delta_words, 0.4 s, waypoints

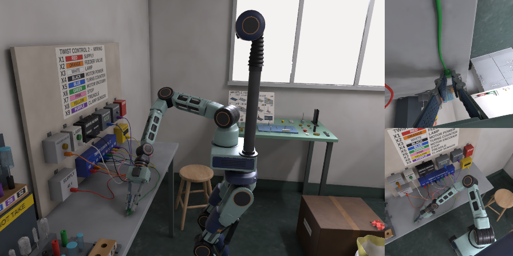R -259 718 1094, -12 64 -76, 99 -1 -16, 15. Base. Camera 744, 1 30 95, 100 -2 0

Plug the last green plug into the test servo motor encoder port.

R left 23 up 74 away 18 tipnear 3 cw 10 tipright 10 close 15
